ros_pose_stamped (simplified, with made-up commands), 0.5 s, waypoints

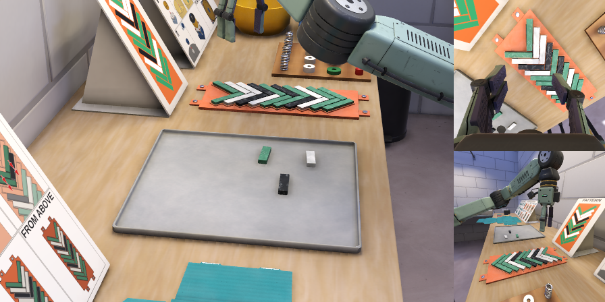R 734 -234 156, 1 0 -100, -70 -71 -1, 69. Base. Camera 564 1111 586, 13 -88 -46, -99 -15 1
pose: {position: {x: 0.7343, y: -0.2336, z: 0.1558}, orientation: {x: -0.926, y: 0.378, z: -0.006, w: 0.001}}
gripper: {position: 0.0687}
base: {forward: 0.0000, left: 0.0000, turn_left: 0.000}

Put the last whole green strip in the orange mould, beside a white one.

pose: {position: {x: 0.7317, y: -0.2300, z: 0.1578}, orientation: {x: -0.925, y: 0.379, z: -0.001, w: 0.002}}
base: {forward: -0.0002, left: 0.0003, turn_left: 0.000}
